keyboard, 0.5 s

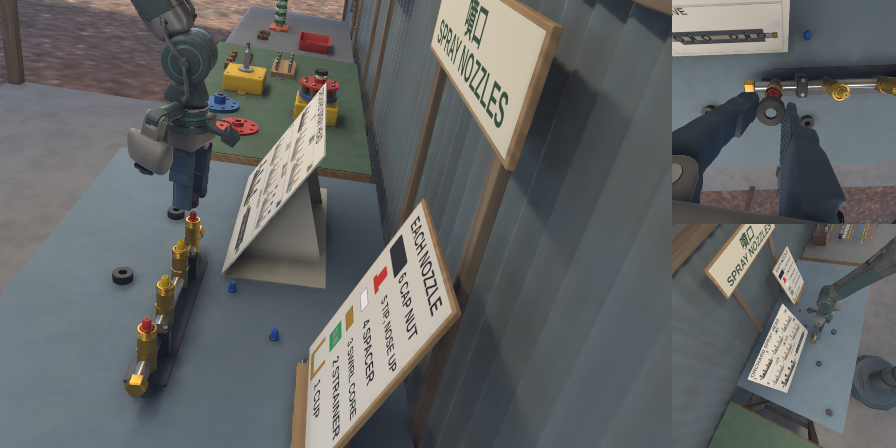R -183 500 906, 0 100 -1, -31 -1 -95, 32. Base. Camera 1460, 8 48 87, 99 -16 0

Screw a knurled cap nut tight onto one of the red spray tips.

> d5 f25 e4 x12
